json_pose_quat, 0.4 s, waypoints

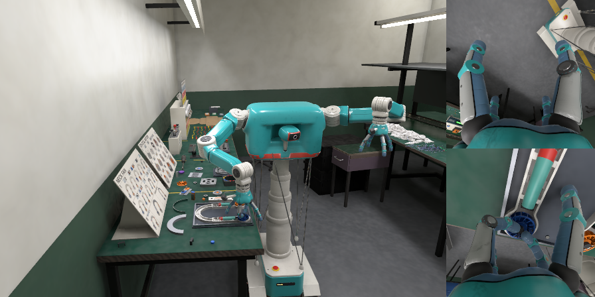R 545 -289 830, 0 1 -100, -89 45 0, 8, tips 0 -10 111, 80 0 120, 0 11 111, -80 0 119. L 394 360 1071, 0 0 -100, 0 -100 0, 126, tips 0 73 123, 73 0 123, 0 -73 123, -73 0 123. Base. Camera 1736 -408 1516, -95 3 -30, 4 100 -2
{"right": {"position": [0.545, -0.289, 0.830], "rotation": [0.003, -0.524, 0.852, 0.002], "gripper": 0.008, "thumb": [0.000, -0.010, 0.111], "index": [0.080, 0.000, 0.120], "middle": [0.000, 0.011, 0.111], "ring": [-0.080, 0.000, 0.119]}, "left": {"position": [0.394, 0.360, 1.071], "rotation": [0.000, 1.000, 0.001, -0.001], "gripper": 0.126, "thumb": [0.000, 0.073, 0.123], "index": [0.073, 0.000, 0.123], "middle": [0.000, -0.073, 0.123], "ring": [-0.073, 0.000, 0.123]}, "base": [0.000, 0.000, 0.000]}

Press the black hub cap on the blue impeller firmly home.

{"right": {"rotation": [0.002, -0.524, 0.852, 0.002], "gripper": 0.010, "thumb": [0.000, -0.013, 0.111], "index": [0.079, 0.000, 0.120], "middle": [0.000, 0.013, 0.111], "ring": [-0.080, 0.000, 0.120]}}
